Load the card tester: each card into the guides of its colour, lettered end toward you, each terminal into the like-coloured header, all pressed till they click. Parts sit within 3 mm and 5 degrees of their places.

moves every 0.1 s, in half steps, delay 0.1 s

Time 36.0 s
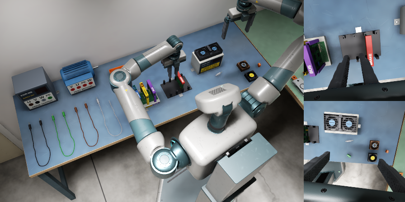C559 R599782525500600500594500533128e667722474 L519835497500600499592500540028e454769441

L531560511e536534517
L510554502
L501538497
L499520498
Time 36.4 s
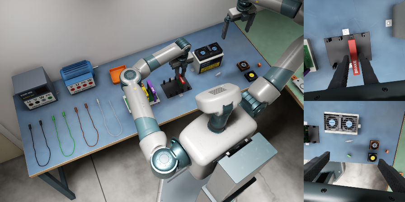C559 R598782525500600500594500533128e667721474 L527845501500600500592500540028e462774445

hold
hold
hold
hold
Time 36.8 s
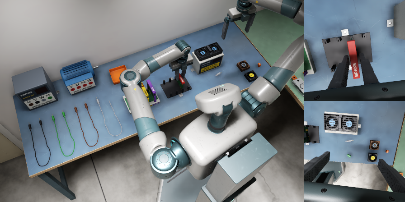C559 R599782525500600500594500533128e667722474 L527848501501600500592499540028e462776445

L498498496500500500472
hold
L501498497
hold
L501494497
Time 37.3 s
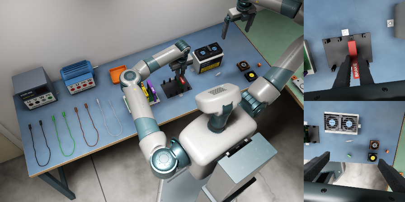C559 R598782525500600500594500533128e667721474 L527848501501600500592499540017e462776445

L501480497
L501456497
L501418497
L498386496
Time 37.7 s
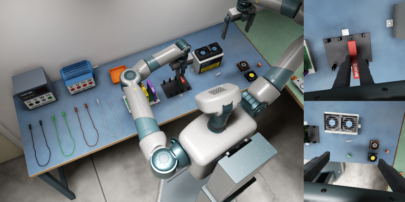C559 R598782525500600500594500533128e667721474 L527845501500600500592500540017e462775445

L491364493e502420495
L477362486
L444384472
L412414457
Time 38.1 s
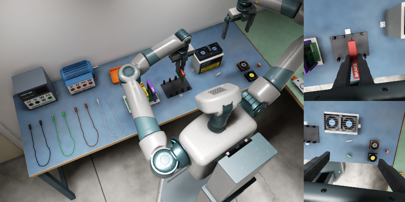C559 R599782525500600500594500533128e667722474 L526825500501600500592499540017e461763444

L383448446
L367472439498500501500e393486437
L364484437
L364490437
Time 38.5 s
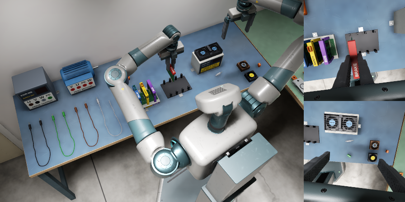C559 R598782525500600500594500533128e667722474 L509814493501600501592499540017e446757435

L366490436
L363492435
L363492435
L363494435
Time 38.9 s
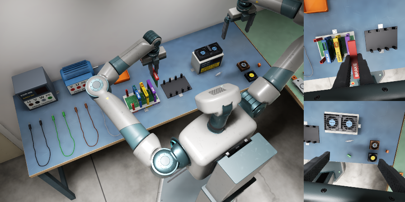C559 R599782525500600500594500533128e667722474 L486812483501600500592499540017e427757422

L364502437e420512404
L369514439e430512408
L393540448e443528422
L421562462
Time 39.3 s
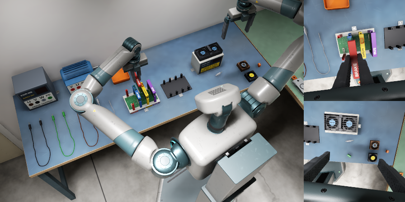C559 R598782525500600500594500533128e667722474 L466812474501600500592499540017e413759405

L456566478
L478554490
L494532496501500502500
hold
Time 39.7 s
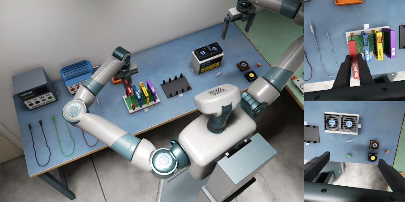C559 R598782525500600500594500533128e667722474 L453822468501600500592500540017e407766397

L500502496
hold
hold
hold
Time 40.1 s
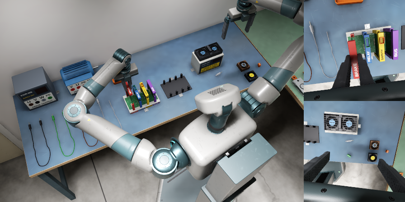C559 R599782525500600500594500533128e667722474 L452825468500600500592500540017e406767397

L499506498
L500518500501500497500
L499534498
L499546498
L499558498502500499500
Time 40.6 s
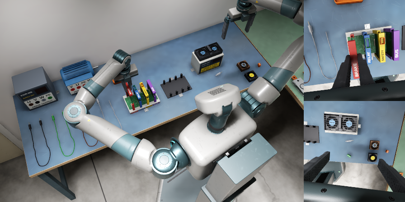C559 R599782525500600500594500533128e667722474 L452827468500600500592500540017e406769397

L499564498
L499560498
L501550497
L500538496
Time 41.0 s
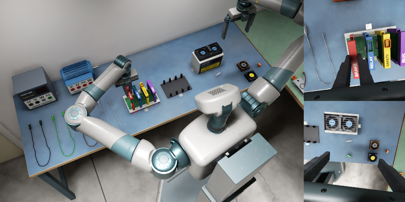C559 R598782525500600500594500533128e667722474 L452838468501600501592499540017e406775396

L500532496
L499528498
L499526498e500508500
L499528498e500510500
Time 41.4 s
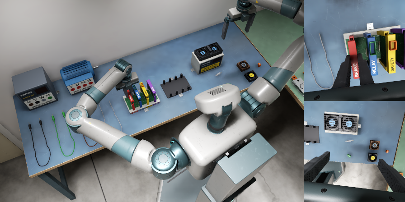C559 R599782525500600500594500533128e667722474 L452844468501600501592499540017e406779396

L499532498
L498514496
L498496496
L498492496
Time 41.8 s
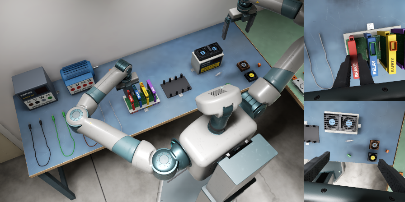C559 R599782524500600501594500533128e667722474 L452844468501600501592499540017e406778397

hold
hold
hold
hold
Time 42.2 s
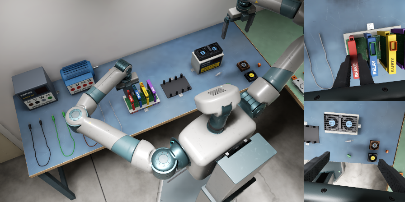C559 R598782525500600500594500533128e667722474 L452844468501600501592499540017e406778396

hold
L501492497500500500511
hold
L501494497
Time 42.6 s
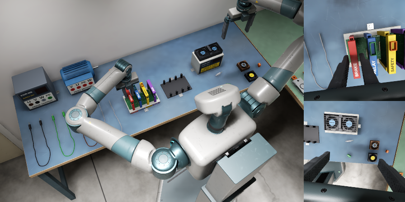C559 R598782525500600500594500533128e667722474 L452843468501600501592499540028e406778396

hold
R499506494500508500460 L498490496
R500518489500518500460 L496474495
R501542478500540500460 L483448486
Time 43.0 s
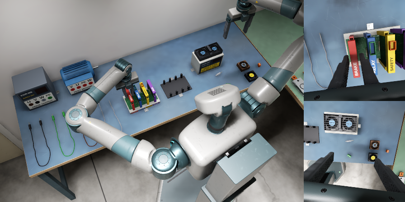C559 R598783525500600500595500531092e667722474 L452843468501600501592499540028e406777396

R505572465500566500460 L463424470
R506602454500592500460 L440412452
R507622445500610500487e519514494 L420414436
R507632440500618500500e515508494 L406426427
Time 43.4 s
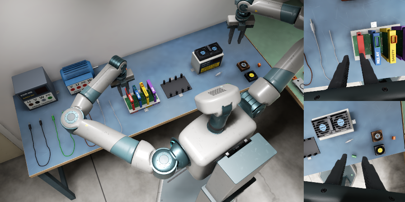C559 R599796520500600500600500492036e670725473 L446831464501600501592499540028e403772391

R507636440500622500500e506502498 L397434422
R507636440500622500500 L396440420498500501500
R508634442500622500500 L398440420
R508630442501618502500 L404448424
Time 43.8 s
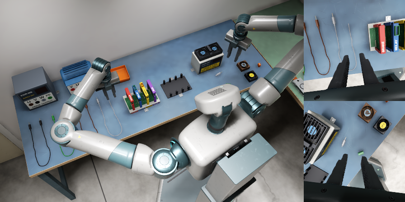C559 R600816511501600500577500436036e672726472 L431821453501600501592499540028e397767375

R507626445501614502500e471496530 L411458429e486484421
R506620447501606502500e466502538 L422474440
R506610454500592500500e468518547 L444492456
R506598463500574500500e483540546 L467506473
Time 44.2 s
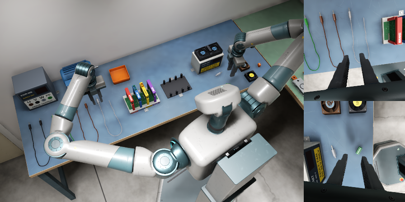C559 R601838502500600500521500402036e668726476 L415813441501600501592499540028e394764360

R503576477501548502500e492544538 L486510487
R503554488501528502500
hold
R500510496
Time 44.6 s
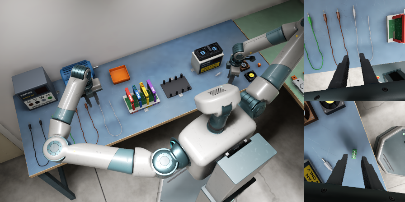C559 R602854498500600500486500401036e666732482 L411814438501600500592499540028e393765356

hold
hold
L499498498
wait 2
R502498499
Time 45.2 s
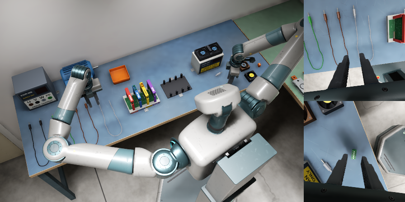C559 R602855498500600500485500401036e666733483 L411814438500600500592500540028e393765356

R504500498
hold
hold
R502498499
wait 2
R500526500500498500500
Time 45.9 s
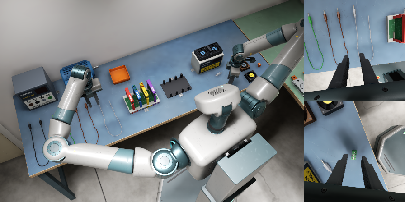C559 R602855498500600500485500401036e666733483 L411814438500600500592500540028e393765356

R500550500500496500500
R500562500
R501552502
R502532499
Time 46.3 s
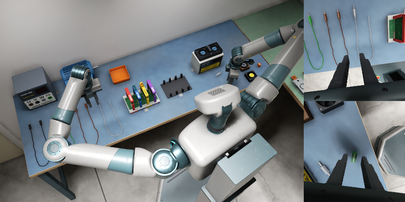C559 R602861498500600500487500401036e666739486 L411814438500600500592500540028e393765356

hold
hold
hold
hold
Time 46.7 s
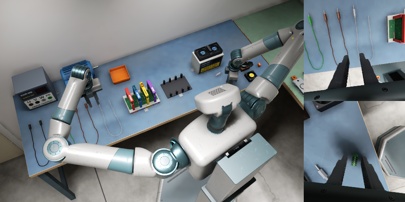C559 R602865498500600500487500401036e667743488 L411814438500600500592500540028e393765356

R499498498500500500464
hold
hold
hold
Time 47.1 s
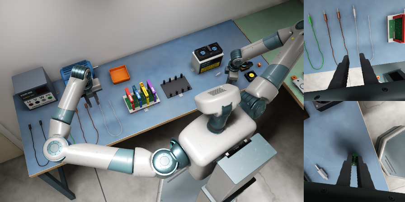C559 R602865498500600500487500401013e667744488 L411814438500600500592500540028e393765356

hold
Re515520496
Re533546490
Re548570484
R502498499e549582481
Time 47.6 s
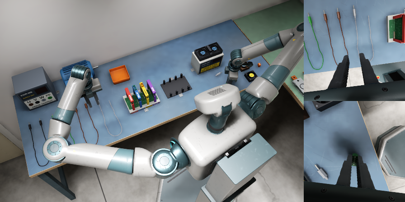C559 R602865498500600500487500401013e669746487 L411815438500600500592500540028e393765356

Re546584480
Re541590478
Re538592477
Re533588479
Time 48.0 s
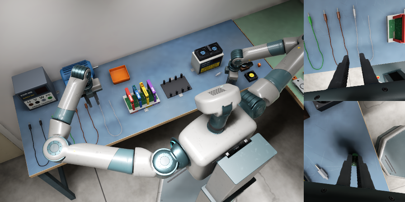C559 R602865498500600500487500401013e677760484 L411815438500600500592500540028e393765356

Re524580481
Re517566484
Re510548489
hold
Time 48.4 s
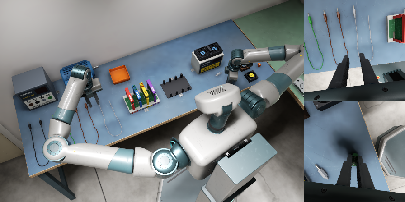C559 R602865498500600500487500401013e681774480 L411815438500600500592500540028e393765356

Re503516497
hold
L501498497
hold
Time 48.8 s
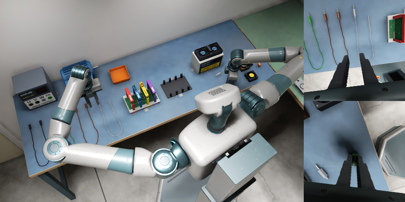C559 R602865498500600500487500401013e682778479 L411814438500600500592500540028e393765356

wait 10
Re501506497
hold
hold
hold
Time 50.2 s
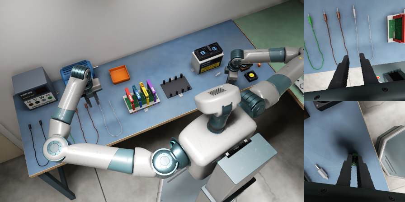C559 R602865498500600500487500401013e682779479 L411814438500600500592500540028e393765356

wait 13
R503496497
R503482497
R503460497
R494426496500502500500
R479394496501506502500
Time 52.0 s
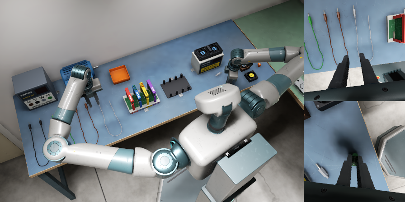C559 R602864498500600500487500401013e682776480 L411814438500600500592500540028e393765356

R442394488500514500500
R408410483500520500500
R371436477498526501500
R336452473498530501500
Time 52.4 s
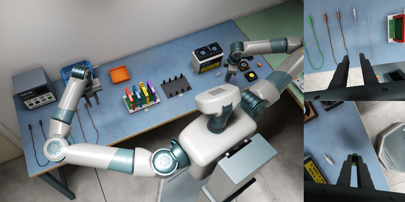C559 R597848498500600501481501402013e677759483 L411814438500600500592500540028e393765356

R324468469497532503500
R332478470499532503500
R344480471500532504500
R349480473500532504500
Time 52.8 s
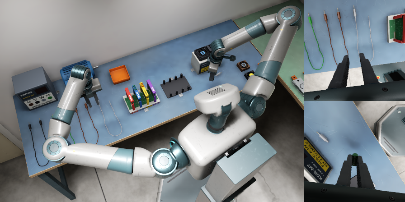C559 R570841494502600500464501407013e642731499 L410815438500600500592500540028e393765356

R347480474500532504500
R346480477499532503500
R346478477499532503500e341480505
R346478477499532503500e375540528
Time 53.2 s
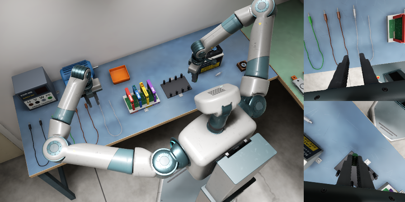C559 R544838490501600500447500415013e612721503 L411814438500600500592500540028e393765356

R348478476499532503500
R351480477499532503500
R352478481499532503500 Le501500506
R352478481501532502500
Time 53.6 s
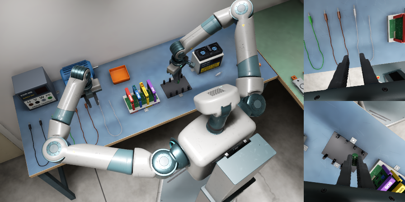C559 R521835486501600500435500424013e592734510 L410815437500600500592499540028e393765356

R342472481503534501500
R315472470503538497500
R274470464505546491500
R235468461504552485500
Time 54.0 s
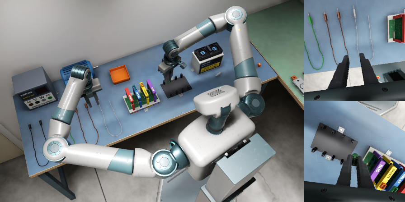C559 R507833485494600497426493433013e590745514 L411814438500600500592500540028e394765356

R198470456504560483500
R170472450504566479500
R177484447506562469500
R177494447507562466500
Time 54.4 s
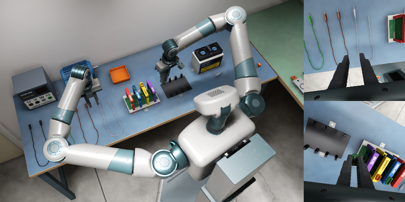C559 R501832485486599495424486437013e590745514 L411815438501600500592499540028e394765356

R175498448
hold
hold
R502498499500500500500
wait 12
R528496520501512497500e520484496
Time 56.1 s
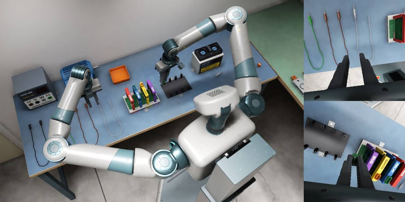C559 R501832485485599495424485437013e590745514 L411815438501600500592499540028e394765356

R554494540503526492500e534460488
R575490557503536488500
R580490559503540486500
R581490561501540487500
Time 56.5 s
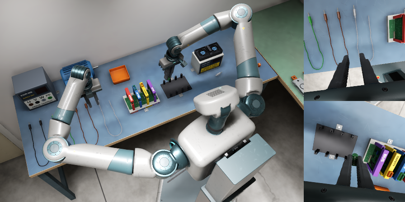C559 R508831490488599497417488446013e595740512 L411815438501600500592499540028e394765356

R581492561501540487500e555494496
R582492560501540487500e555498496
R578490556501536487500e549500497
R556492539500526489500
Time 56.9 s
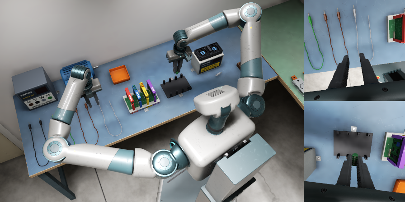C559 R521830500495600499406495467013e606738511 L411815438501600500592499540028e394765356

hold
R511498506
hold
hold
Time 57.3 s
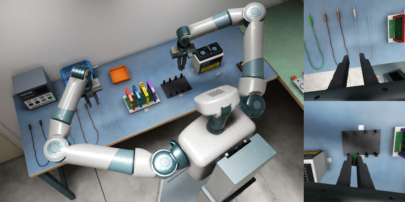C559 R528829505500600499402500478013e610738511 L411814438500600500592499540028e394765356

hold
B501503502
B504514509
B508529518
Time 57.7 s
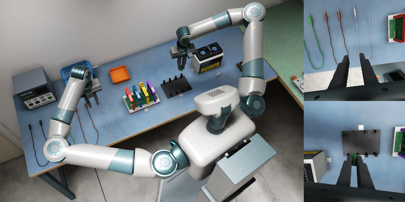C559 R527829505499600499402499478013e610738510 L410814437500600500592500540028e393765356

B511542526
B513552532
B514558536
B515558536
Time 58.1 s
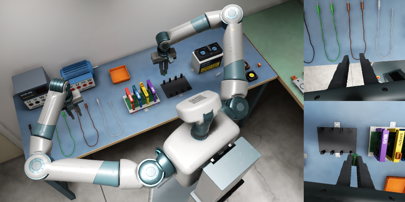C559 R497829495500600499405500470013e583738508 L386815418500600500588500548028e379765338

B513553534
B511545529
B508533521
B505518512
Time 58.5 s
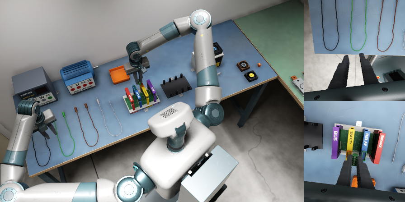C559 R464829480501600500408500461013e548738501 L361815393501600501583499556028e361765312

hold
hold
hold
hold
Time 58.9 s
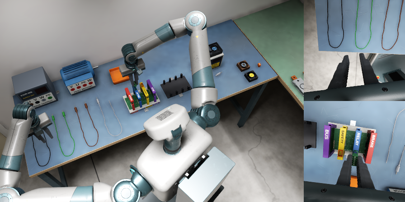C559 R462829479500600499408499460013e541738499 L359814390500600500582500557028e357765307

hold
hold
hold
hold
